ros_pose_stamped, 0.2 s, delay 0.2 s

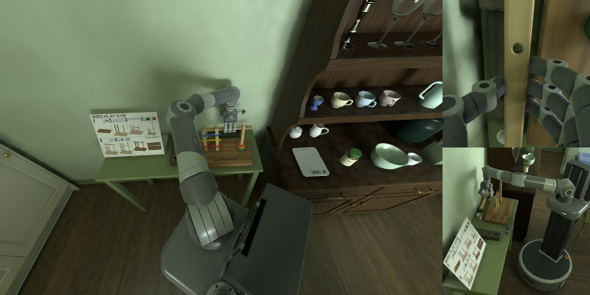R 302 -645 898, 2 -3 -100, -53 85 -4, 22, tips 0 -24 175, 30 21 178, 0 21 178, -30 21 178. Base. Head -62 52. Camera -25 90 1694, 29 -54 -79, -88 -47 0
pose: {position: {x: 0.3022, y: -0.6454, z: 0.8984}, orientation: {x: -0.276, y: 0.961, z: -0.018, w: 0.004}}
gripper: {position: 0.0219}
thumb: {thumb_x: 0.0000, thumb_y: -0.0240, thumb_z: 0.1752}
index: {index_x: 0.0303, index_y: 0.0209, index_z: 0.1779}
middle: {middle_x: 0.0000, middle_y: 0.0212, middle_z: 0.1779}
ring: {ring_x: -0.0303, ring_y: 0.0215, ring_z: 0.1777}
base: {forward: 0.0000, left: 0.0000, turn_left: 0.000}
head: {pan: -1.082, tilt: 0.909}

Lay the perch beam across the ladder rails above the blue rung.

pose: {position: {x: 0.3140, y: -0.6342, z: 0.9265}, orientation: {x: -0.310, y: 0.951, z: -0.017, w: 0.000}}
gripper: {position: 0.0074}
thumb: {thumb_x: 0.0000, thumb_y: -0.0007, thumb_z: 0.1648}
index: {index_x: 0.0303, index_y: 0.0072, index_z: 0.1735}
middle: {middle_x: 0.0000, middle_y: 0.0065, middle_z: 0.1729}
ring: {ring_x: -0.0303, ring_y: 0.0069, ring_z: 0.1728}
head: {pan: -1.081, tilt: 0.909}
